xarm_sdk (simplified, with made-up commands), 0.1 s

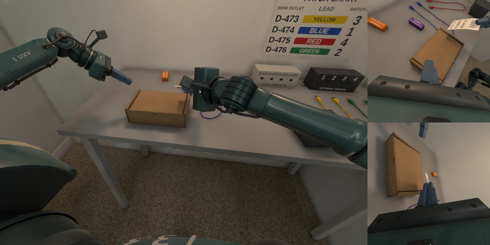R 521 241 159, 47 81 -35, 39 16 91, 0. L 498 465 140, 52 -53 -67, -70 -71 2, 0. Base. Camera 105 38 412, 67 34 -65, 46 -89 0
right.set_servo_cartesian([521.0, 241.0, 159.2, 111.0, -14.0, 144.4])
right.set_gripper_position(1)
left.set_servo_cartesian([497.6, 464.9, 139.5, 178.7, -47.8, -43.4])
left.set_gripper_position(0)
base.move(0.0, 0.0, 0.0)

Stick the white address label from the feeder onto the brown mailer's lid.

right.set_servo_cartesian([513.7, 294.8, 151.2, 111.0, -14.0, 143.4])
left.set_servo_cartesian([497.5, 465.1, 139.8, 178.7, -47.9, -43.4])
left.set_gripper_position(2)
base.move(0.2, 0.1, 0.0)
